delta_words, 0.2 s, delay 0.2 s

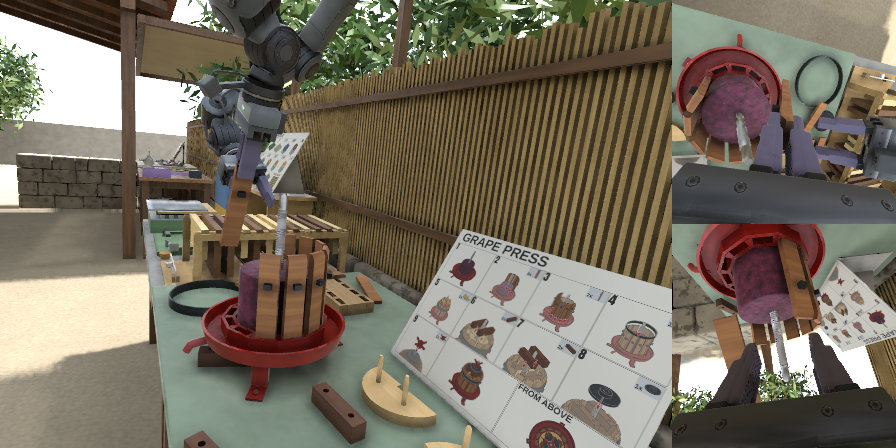R -162 113 823, 51 61 -61, 79 -5 61, 53. L -159 40 689, -22 94 27, -44 -34 83, 11. Base. Camera 396, 2 18 98, 100 -9 0

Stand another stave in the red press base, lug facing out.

R right 75 down 48 away 55 tipaway 13 cw 4 tipleft 5 L left 2 down 22 near 82 tipnear 14 cw 32 tipright 1 close 11 B500500500
